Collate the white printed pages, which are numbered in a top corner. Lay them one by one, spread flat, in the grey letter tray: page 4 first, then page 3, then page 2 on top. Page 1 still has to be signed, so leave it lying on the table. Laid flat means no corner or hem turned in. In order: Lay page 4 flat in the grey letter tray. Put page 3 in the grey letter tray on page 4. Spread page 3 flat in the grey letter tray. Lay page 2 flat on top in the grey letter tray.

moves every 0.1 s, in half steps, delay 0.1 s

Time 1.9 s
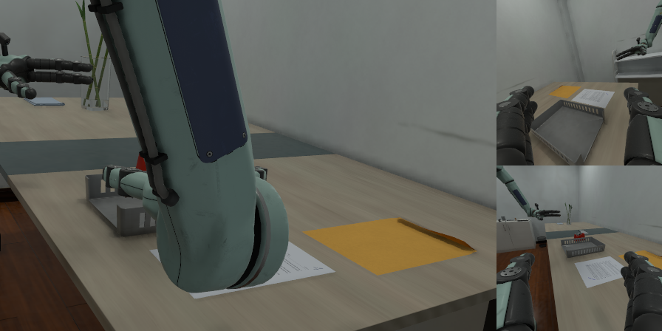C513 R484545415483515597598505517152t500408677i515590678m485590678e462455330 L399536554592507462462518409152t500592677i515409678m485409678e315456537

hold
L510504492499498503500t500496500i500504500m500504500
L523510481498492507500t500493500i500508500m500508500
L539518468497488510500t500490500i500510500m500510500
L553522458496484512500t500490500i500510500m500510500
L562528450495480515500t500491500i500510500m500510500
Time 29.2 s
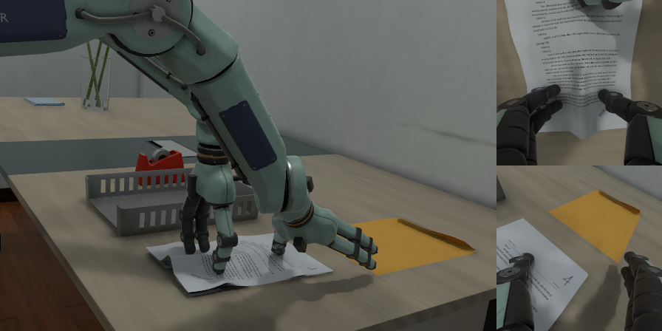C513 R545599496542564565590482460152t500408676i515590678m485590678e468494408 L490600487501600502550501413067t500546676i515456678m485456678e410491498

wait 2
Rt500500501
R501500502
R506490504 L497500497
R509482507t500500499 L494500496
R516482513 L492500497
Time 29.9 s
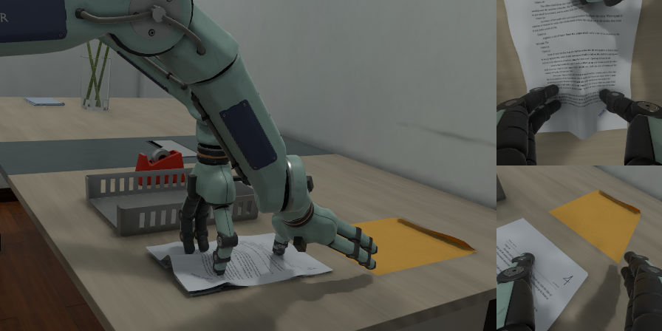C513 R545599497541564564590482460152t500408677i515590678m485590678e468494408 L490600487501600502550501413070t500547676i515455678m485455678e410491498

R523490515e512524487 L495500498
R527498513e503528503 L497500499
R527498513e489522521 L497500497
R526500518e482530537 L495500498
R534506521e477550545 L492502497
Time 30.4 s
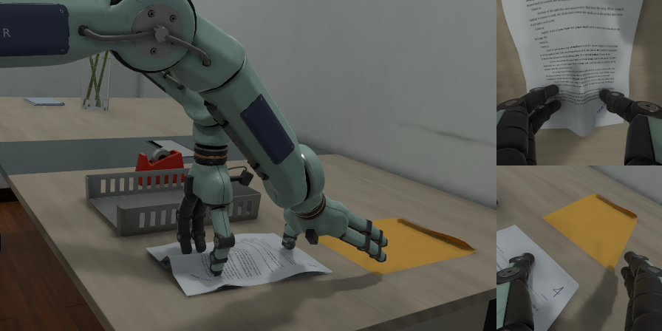C513 R550596500542564564590482460152t500408676i515590678m485590678e468498408 L488600486501600502550501413070t500547676i515455678m485455678e410489499

R529514521e481560540 L494504496
R517518515e489546521 L497508497
R507514506e499526503 L499508498
L500508500
R500506500t500501501 L500508500
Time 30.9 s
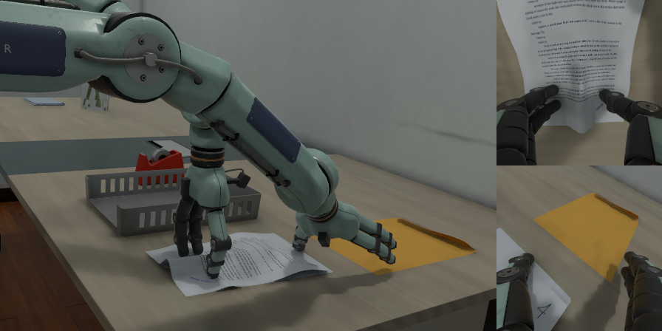C513 R556599504541564565590482460152t500407676i515590678m485590678e464509415 L487601485501600502550501413070t500547676i515455678m485455678e410489499

hold
Lm500499500
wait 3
L497502499
L495502498m500499500
L490502495t500500501
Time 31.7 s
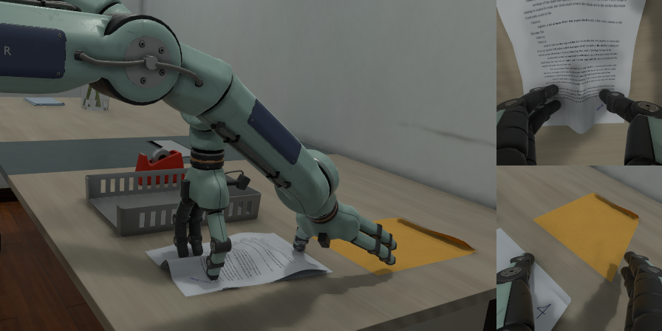C513 R556599504541564565590483460152t500408677i515590678m485590678e465509415 L487602485501600502550501413070t500547676i515454678m485455678e410489499

L484502493
L481504490
L480504488
L481504490
L484504493
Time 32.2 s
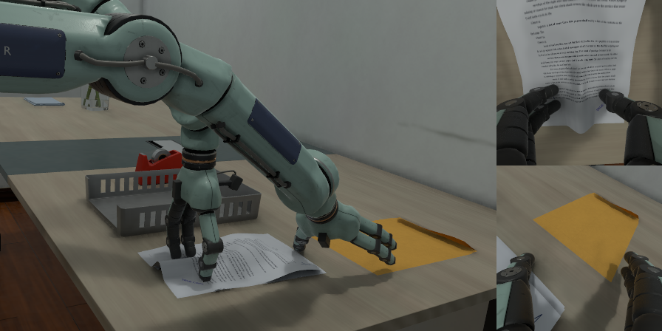C513 R556599504541564565590483460152t500408677i515590678m485590678e465509415 L483602483502600502550501413070t500547677i515454678m485454678e408486500

L487504494
L490504495t500500499
hold
hold
hold
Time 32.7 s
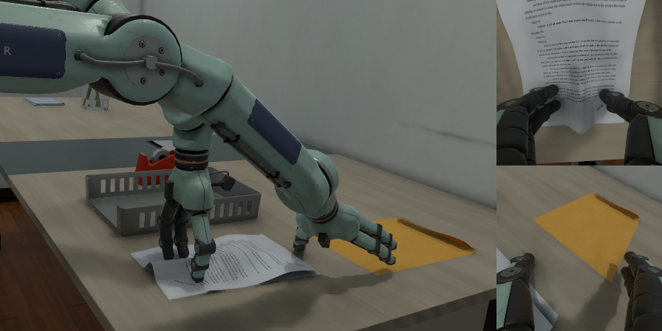C513 R556599504541564565590483460152t500408677i515590678m485590678e465509415 L481602482502600502550501413070t500547676i515454678m485454678e408484500

hold
hold
hold
R503498490 L497490499t500500501m500500501
R507492480 L492476497
R512492465 L479468489
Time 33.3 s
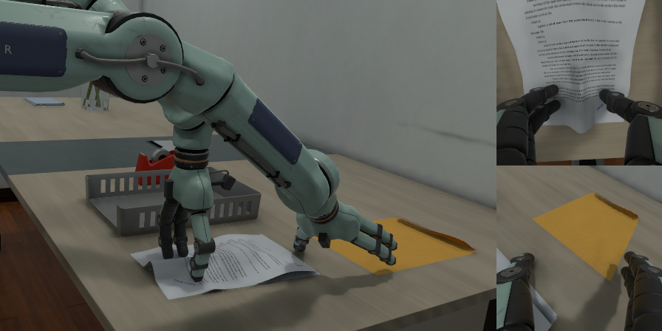C513 R556599503541564565590482460152t500408677i515590678m485590678e465508415 L480601481501600502550501413071t500547677i515454678m485454678e408484500

R516494457 L464468480
R515500460 L462472478m500500499
R512500470 L469480482
R504502483 L481490490
hold
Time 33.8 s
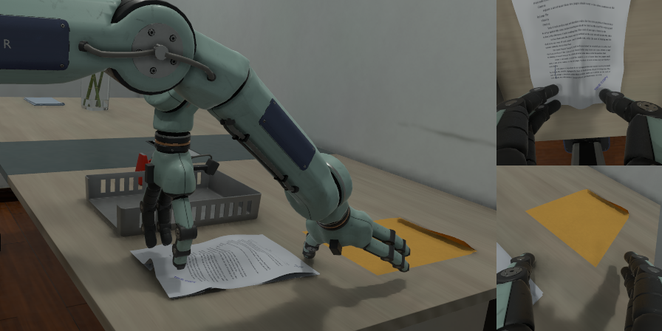C513 R560598493542564564590481460152t500408677i515590678m485590678e470504407 L472593477502600502550501413070t500547677i515454678m485454678e403473501

hold
hold
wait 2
R498498501
hold
R500498500
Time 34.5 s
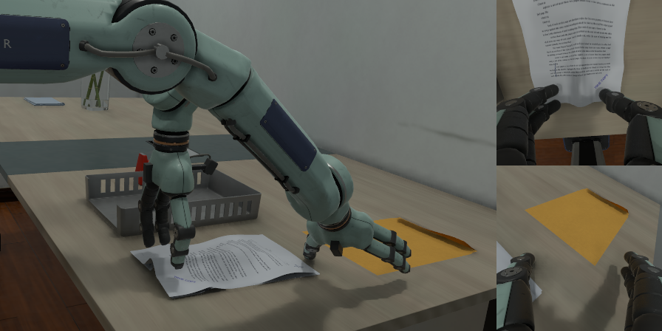C513 R560598493542564564590482460152t500408677i515590678m485590678e470504407 L472594477501600502550501413070t500547677i515454678m485454678e403473501

hold
hold
R495500493
R489500487
R485500484
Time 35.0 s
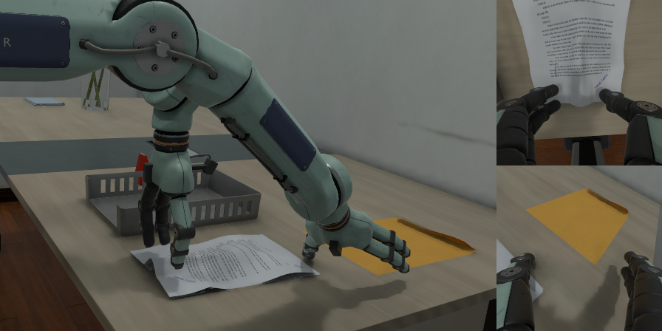C513 R559598492542564564590481460152t500408677i515590678m485590678e471502405 L472594477501600502550501413070t500547677i515454678m485454678e403473501

R483500485
R482500486
R480498488
R480498488e510486477
R479498489
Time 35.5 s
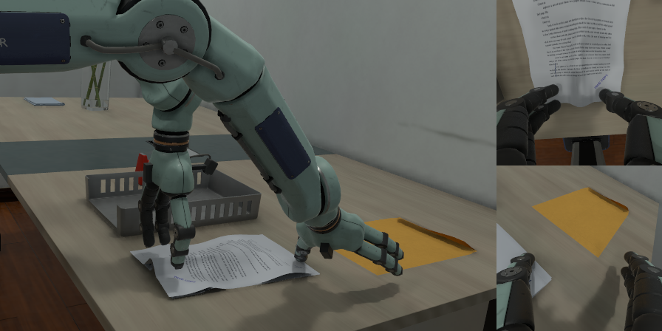C513 R554598488542564564590481460152t500408677i515590678m485590678e474498396 L472594477501600502550501413070t500547677i515454678m485454678e403473501

R479498489
R479500489e498478494
R479500491e496480506
R481500490e493478509
Re494486511
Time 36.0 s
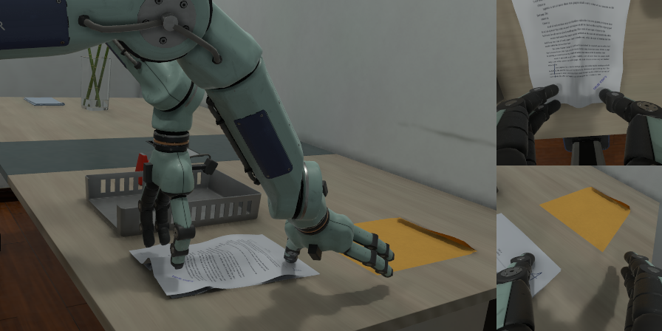C513 R549598486542564564590482460152t500408677i515590678m485590678e474493395 L472593477501600502550501413070t500547677i515454678m485454678e403473501

hold
hold
hold
R501488508 L489500494498496501500
R501478519 L479504489497490503500
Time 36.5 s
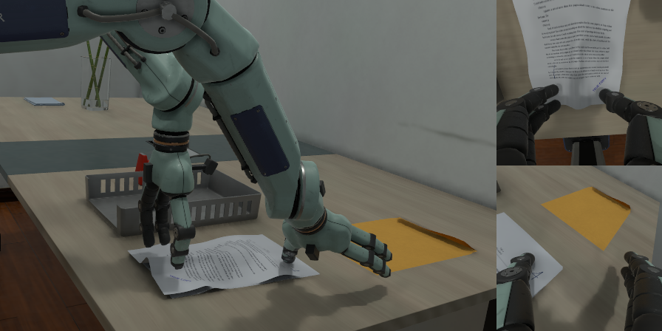C513 R549597486542564564590482460152t500408677i515590678m485590678e473491396 L471594476501600502551501414070t500547677i515454678m485454678e403473501

R501482536 L468506484498486505500
R502496549 L466506483498484505500
R503506546e523560476 L471510486498486505500
R506508532e523562465 L480514488500490504500
R506512517 L491518493
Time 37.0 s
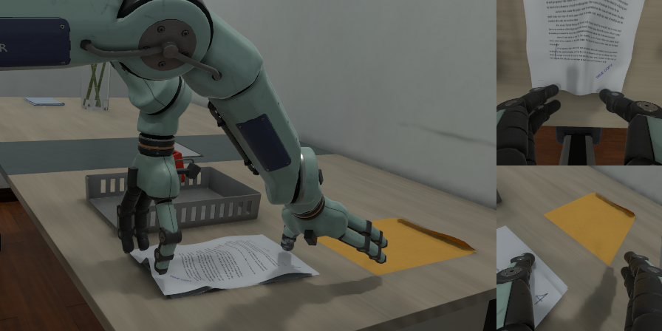C513 R549596496542565564590482460152t500408677i515590678m485590678e476501393 L464596473497600500561502421070t500547677i515454678m485454678e402471500

R501516508 L495518498
R500518504 L496520501
R500516500 L500520500
R501510497 L502520499
L500516500
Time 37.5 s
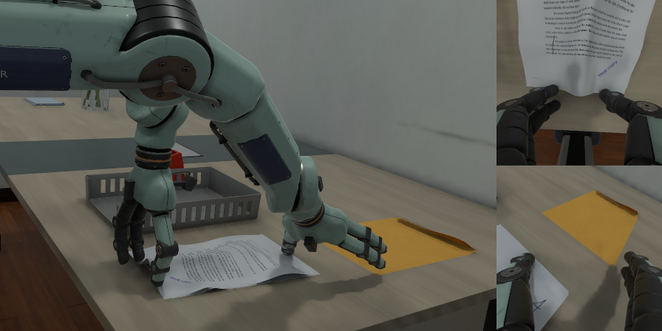C513 R549599497542564565590482460152t500408677i515590678m485590678e476504394 L463601472496600500561502421070t500547677i515454678m485454678e404474500

L498510501
hold
hold
Rt500499500 L498506501501500502500
Rt500499499
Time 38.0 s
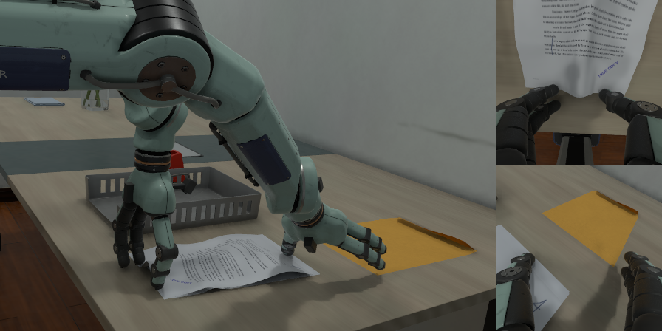C513 R549599497542564565590482460152t500408677i515590678m485590678e476504394 L463602472497600499561501421070t500547677i515454678m485454678e404474501

L500506500t500501499
hold
Lt500501500
hold
hold
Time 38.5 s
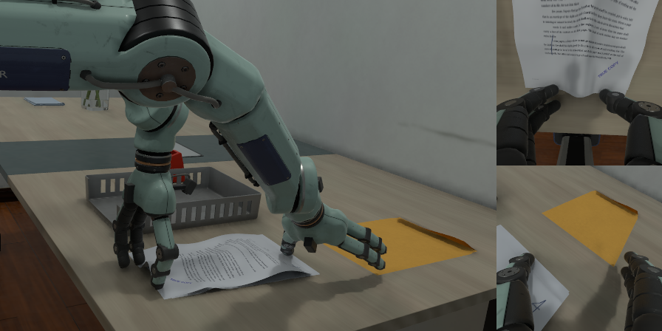C513 R549599497542564565590482460152t500408676i515590678m485590678e476504394 L463602472497600499561501421070t500547676i515454678m485454678e404475500

L497506499
L495506498
L492506497
L487506494
L484506493
Rt500500501 L484506491t500500501
L484506493
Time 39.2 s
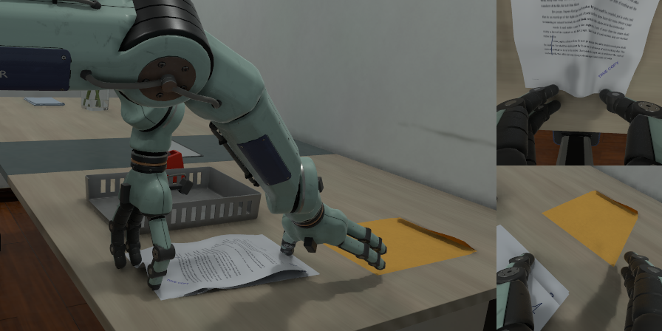C513 R549599497542564565590482460152t500408676i515590678m485590678e476504394 L461602471497600499562501421071t500547676i515454678m485454678e403473500

L484506493
L487506494
hold
Rt500499499 L493506498
hold
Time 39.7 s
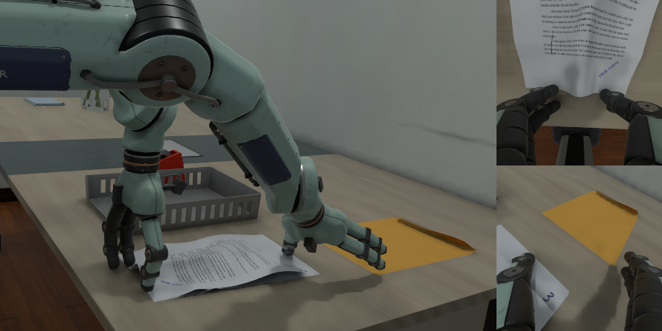C513 R549599497542564565590482460152t500408677i515590678m485590678e476504394 L459602470498600499562501421071t500548677i515454678m485454678e403472500

L496506500
Lt500499500
hold
L496506500
L488506496
L479506491
L471506486t500499500
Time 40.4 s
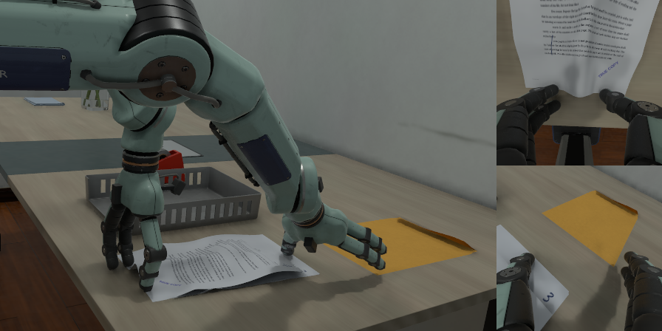C513 R549599497542564565590482460152t500408677i515590678m485590678e476504394 L458602469497600499562501421071t500547677i515454678m485454678e403472500

L468506483
L465506481
L465506481
L465504481
L466504483
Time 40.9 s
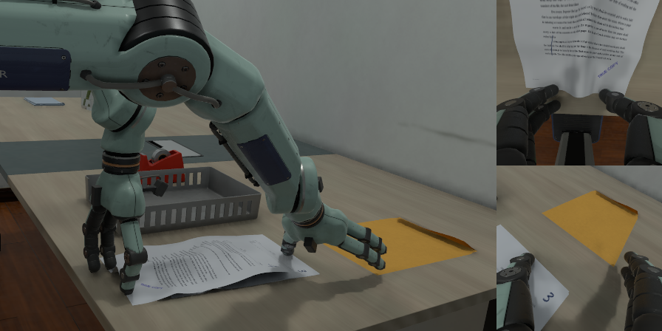C513 R549599497542564565590482460152t500408677i515590678m485590678e476504394 L450602464497600499562501421070t500547677i515454678m485454678e401467498

L469504486
L473502487
L484490491
L497478499501502502500t500498500i500502500m500502500
L525476514500508500500t500495500i500505500m500505500
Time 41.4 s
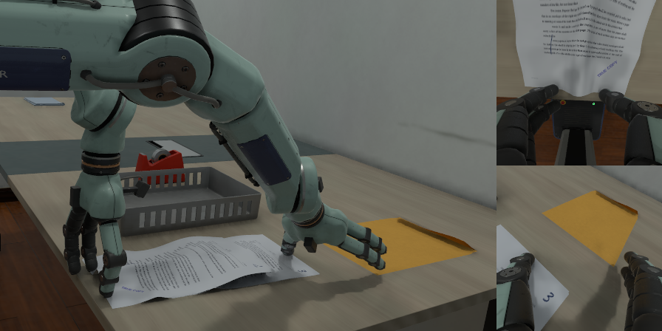C513 R549599497542564565590482460152t500408677i515590678m485590678e476504394 L444601461497600499561501421070t500547677i515454678m485454678e401464497

L547482527502514499500t500495500
L556492534502516499500t500495500i500505500m500505500
L559498535501516497500t500495499
L548504531501514497500t500484496i500512498m500512498
L536508520501510497500t500499500i500502500m500502500
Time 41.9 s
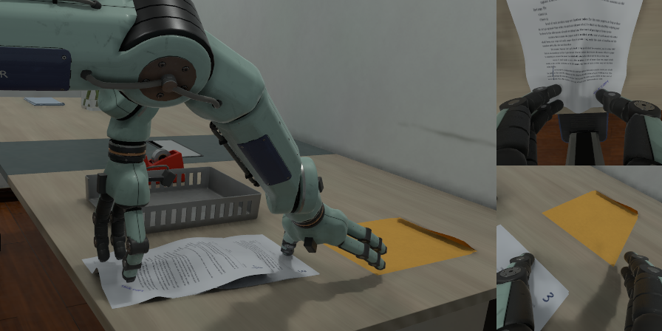C513 R549599497542564565590482460152t500408676i515590678m485590678e476504394 L455597468498600501552502415058t500540676i515460678m485460678e400467500

L519514510t500504501
L508518503
L503520501
L500520500
L500512500
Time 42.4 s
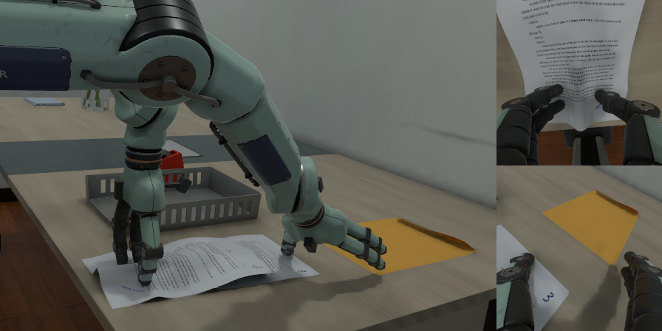C513 R549599497542564565590482460152t500408677i515590678m485590678e476504394 L460601471499600501548502412054t500539676i515462678m485462678e403473501

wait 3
Lt500502501
hold
hold
Lt500502501
L498506501
L496506500500500500500i500499500
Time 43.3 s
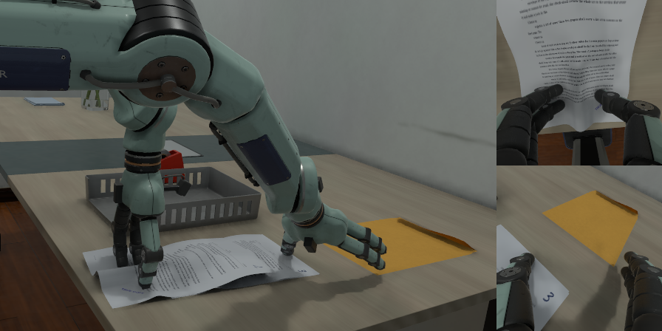C513 R549599497542564565590482460152t500408677i515590678m485590678e476504394 L461602471499600501548501412054t500539676i515462678m485462678e403473501

L490506497
L484506493t500503501
L481506490
L481506490
L482506492
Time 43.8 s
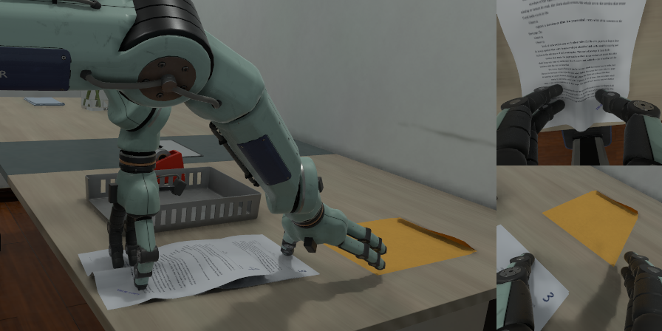C513 R549599497542564565590482460152t500408677i515590678m485590678e476504394 L458602469500600500548500412056t500540677i515462678m485462678e402471501

L487506494
L490506495t500501500
hold
Lt500496500i500503500m500503500
Lt500492500i500507500m500507500
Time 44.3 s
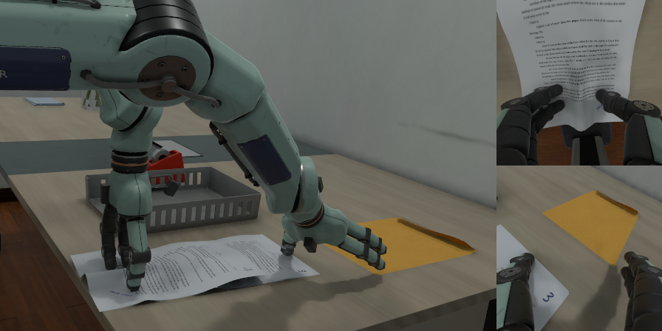C513 R549599497542564565590482460152t500408677i515590678m485590678e476504394 L456602468500600500548500412056t500541677i515462678m485462678e401470501

Lt500489500i500510500m500510500
Lt500494499i500504500m500504500
Lt500483495i500512497m500512497
Lt500473490i500520494m500519494
Rt500501500 L500504500501500502500t500474490i500521494m500520494
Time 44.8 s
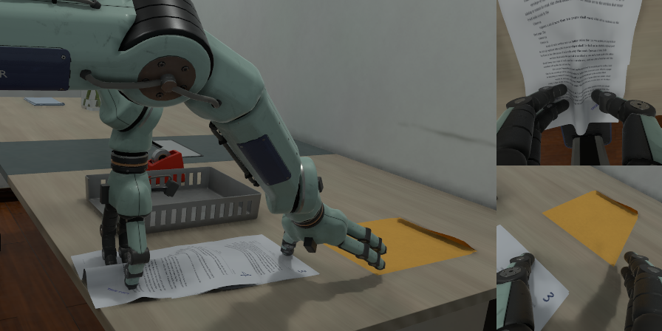C513 R549599497542564565590482460152t500408677i515590678m485590678e476504394 L456602468500600500548500412036t500530675i515471677m485472677e402470501

Lt500485495m500513497
Lt500497501i500505500m500505500
Lt500504505i500499503m500499503
Lt500507505i500497503m500497503
Lt500507505i500497503
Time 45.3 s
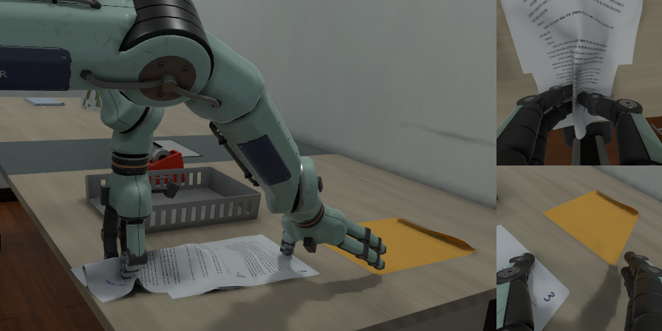C513 R549599497541564565590482460152t500408676i515590678m485590678e476504394 L456603468499600500548501412000t500508670i515488674m485488674e402471501

Rt500500501
Lt500504503i500498502m500498501
Lt500504502i500498501
Rt500499500 Lm500498501
Rt500499499 Li500498501m500499501
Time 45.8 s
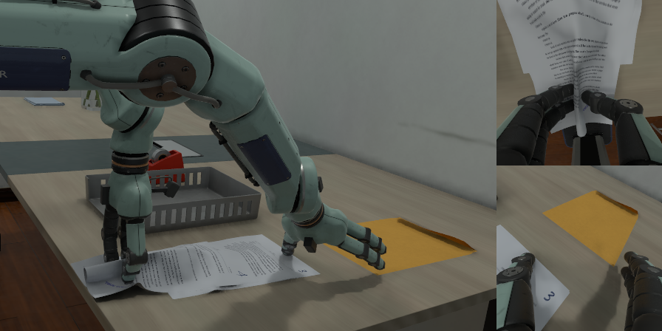C513 R549599497541564565590482460152t500408677i515590678m485590678e476504394 L456602468499600501548501412008t500515675i515486677m485485677e402471501

Lm500499501
Lt500503501i500498501
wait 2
Lt500502501
Lt500498500i500501500m500501500
L498500501t500490496i500507497m500508497
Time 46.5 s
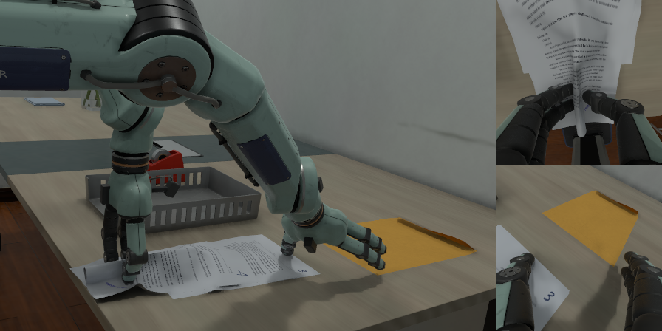C513 R549599497542564565590482460152t500408677i515590678m485590678e476504394 L456602468499600501548501412010t500517675i515485677m485484677e402471501

L498498501t500481492i500514495m500515494
L501494502t500478489i500518493m500518492
L501492502
L500494500t500485493m500513495
L499494498t500487494i500512496m500511496
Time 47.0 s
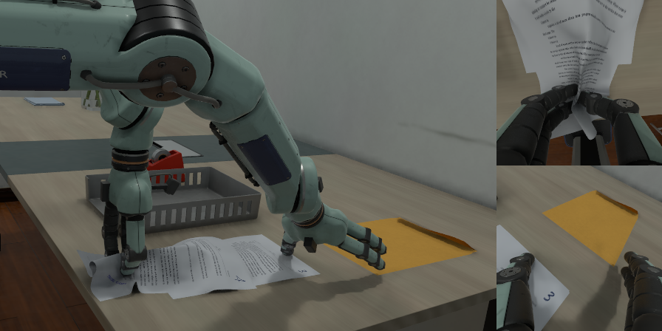C513 R549599497541564565590482460152t500408677i515590678m485590678e476504394 L456601468499600501548501412000t500507672i515492675m485493675e401470501

L502494499t500489495i500510496m500510496
L502492499t500490496i500509497m500509497
L500486500t500492497i500507497m500507497
L500478500t500495498i500505498m500505498
L501466502503500497500t500497499i500504499m500503499
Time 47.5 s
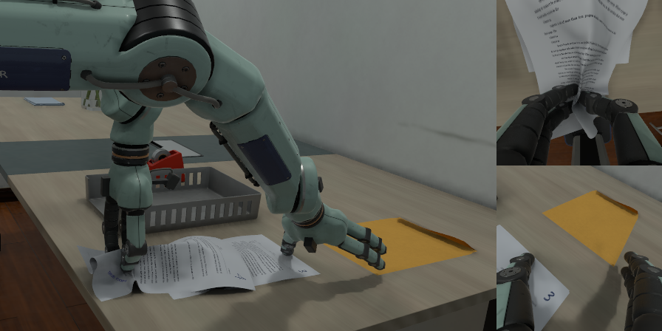C513 R549599497541564565590482460152t500408676i515590678m485590678e476504394 L456597468499600500548501412000t500507673i515492676m485492676e400467501

L503456503505500492500t500500501i500501500m500501500
L503444503508500486500t500502501i500500501m500500501
L506438504509500484500t500503502i500499501m500499501
L508432503511500479500
L508430505513498473500t500502501
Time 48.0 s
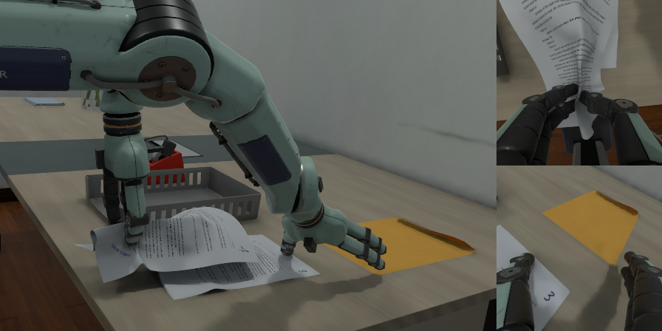C513 R549599497541564565590483460152t500408676i515590678m485590678e476504394 L457582469513599508548501412000t500510675i515490677m485491677e393453497

L509426507515498473500t500501501
L509420512515500473500t500501501m500499501
L509414518514500475500
L507408525513498478500
L506402532514498480500
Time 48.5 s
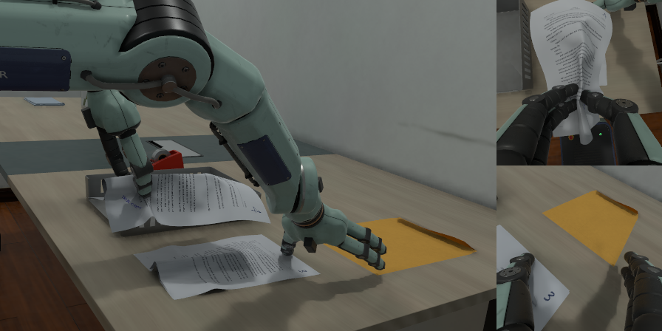C513 R549599497541564565590483460152t500408676i515590678m485590678e476504394 L460562473534592519549500413000t500512676i515490677m485490678e382437490

L504402539512500482500
L505404545511500483500
L507414557509500486500
Rt500501500 L508436576506498489500
L510458593503498492500
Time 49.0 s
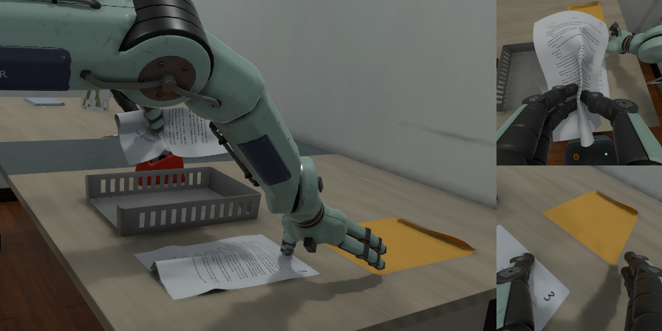C513 R549599497542564565590482460152t500408676i515590678m485590678e476504394 L462537486548583528549500413000t500512676i515490677m485490678e364425489

L511476605502498495500
L509484608
L510486610503498497500
L510486610
L509488608
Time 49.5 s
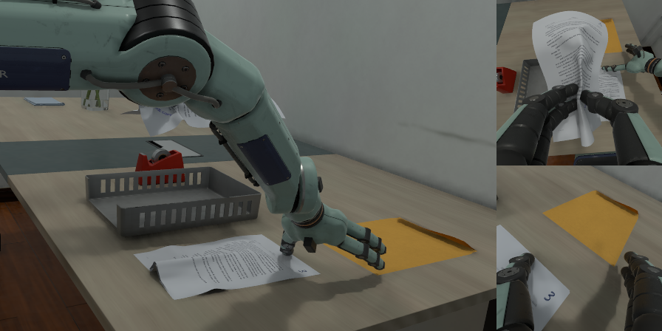C513 R549599497541564565590483460152t500408676i515590678m485590678e476504394 L465531517551581530551500414000t500512676i515490677m485490678e355427499

L511488607501500497500
L511492607501498497500
L511500607
Rt500501501 L511514607499498503500
L510524603498500505500
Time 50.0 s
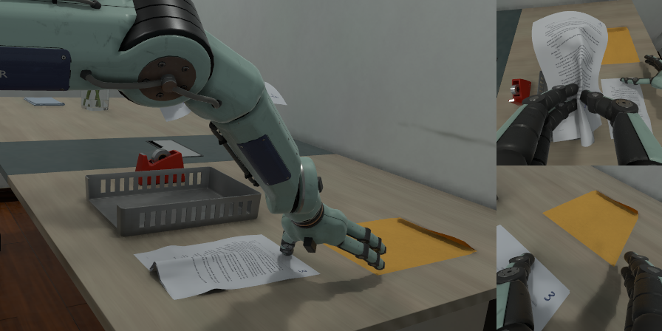C513 R549599497541564565590483460152t500408676i515590678m485590678e476504394 L468530543551580531552500414000t500512676i515490677m485490678e354432508

Rt500502501 L508530593498500505500
Rt500502501 L508530581498498505500
L507526564498498505500
L505518547497500503500
L503508525
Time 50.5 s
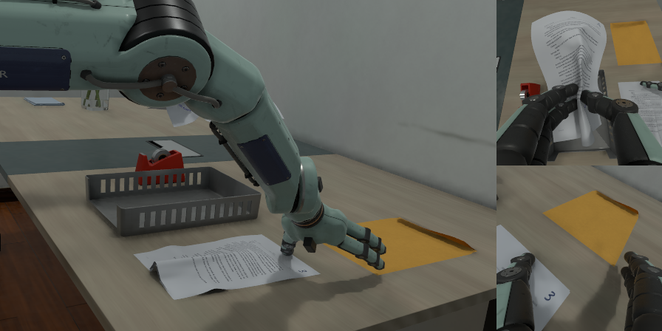C513 R549599497541564565590483460152t500409677i515590678m485590678e476504394 L470537565546584529552500415000t500512676i515490677m485490678e359445521

hold
hold
L499500498
Rt500501500
hold
